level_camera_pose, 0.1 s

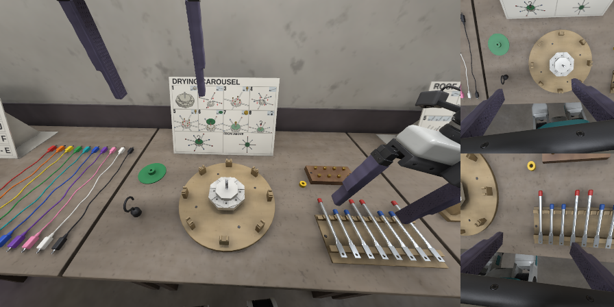R 290 294 155, -19 98 -3, 97 18 -19, 128. L -120 99 270, 0 100 0, 100 0 8, 128. Base. Camera 1232, 0 68 73, 100 0 0
R572574289481598497597518481128 L470525317500600500600500508128 B500500500

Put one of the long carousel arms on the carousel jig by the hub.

R570575289487599497598512487128
